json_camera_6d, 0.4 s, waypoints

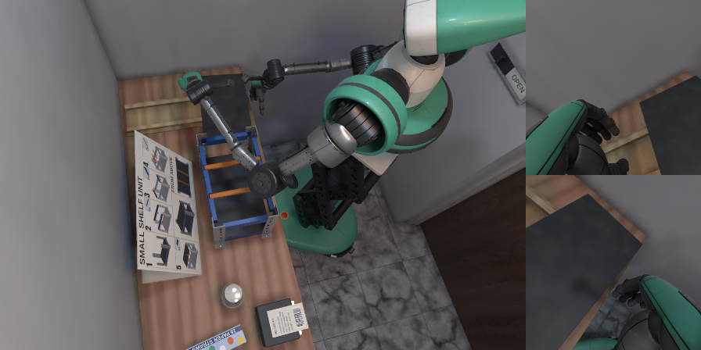R -21 -278 1390, -7 72 69, -35 -67 66, 86, tips 15 -4 124, 21 97 125, 4 97 125, -12 98 122, -28 98 105. L -233 -290 1246, -13 27 95, 34 91 -22, 34, tips 15 -23 124, 21 -72 125, 4 -74 125, -12 -74 122, -28 -78 109. Base. Camera 1228, 10 -40 -91
{"right": {"position": [-0.021, -0.278, 1.390], "rotation": [-0.935, 0.192, -0.298, -0.347, -0.666, 0.661], "gripper": 0.086, "thumb": [0.015, -0.004, 0.124], "index": [0.021, 0.097, 0.125], "middle": [0.004, 0.097, 0.125], "ring": [-0.012, 0.098, 0.122], "little": [-0.028, 0.098, 0.105]}, "left": {"position": [-0.233, -0.290, 1.246], "rotation": [0.930, -0.301, 0.211, 0.345, 0.914, -0.215], "gripper": 0.034, "thumb": [0.015, -0.023, 0.124], "index": [0.021, -0.072, 0.125], "middle": [0.004, -0.074, 0.125], "ring": [-0.012, -0.074, 0.122], "little": [-0.028, -0.078, 0.109]}, "base": [0.000, 0.000, 0.000]}

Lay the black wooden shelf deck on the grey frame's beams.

{"right": {"position": [-0.022, -0.278, 1.389], "rotation": [-0.935, 0.192, -0.298, -0.347, -0.666, 0.661], "gripper": 0.087, "thumb": [0.015, -0.004, 0.124], "index": [0.021, 0.098, 0.125], "middle": [0.004, 0.097, 0.125], "ring": [-0.012, 0.099, 0.122], "little": [-0.028, 0.099, 0.105]}, "left": {"position": [-0.254, -0.291, 1.340], "rotation": [0.960, -0.261, 0.105, 0.281, 0.903, -0.325], "gripper": 0.039, "thumb": [0.015, -0.019, 0.125], "index": [0.021, -0.074, 0.126], "middle": [0.004, -0.074, 0.125], "ring": [-0.012, -0.074, 0.122], "little": [-0.028, -0.076, 0.109]}, "base": [0.000, 0.000, 0.000]}
